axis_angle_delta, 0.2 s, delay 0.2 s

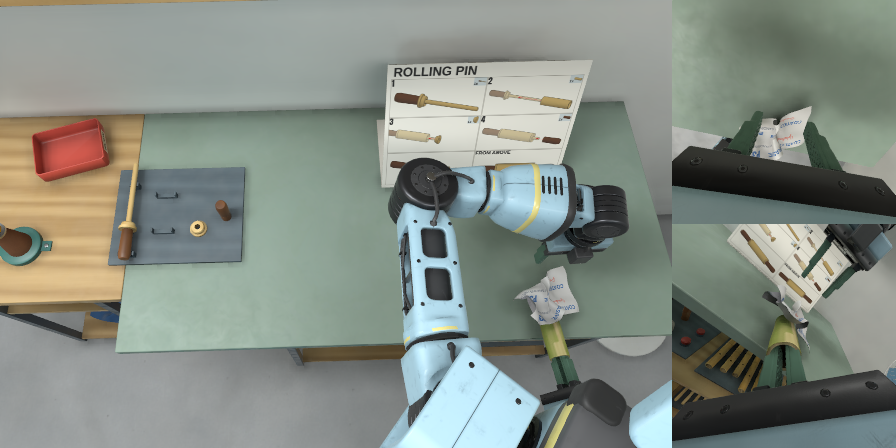R 318 94 45, 71 68 -19, 53 -34 78, 7. L 455 215 120, -2 -4 -100, 68 -73 1, 56. Base. Camera -76 362 1097, 29 23 -93, 63 -78 0

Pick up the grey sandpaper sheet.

right position: -2.0 -1.9 0.2; rotation: 0.47 -0.85 -0.23 0.2; gripper: 2.2
left position: 0.0 -0.1 -0.2; rotation: 0.65 -0.76 0.01 2.2
base: 0.0 0.0 0.0
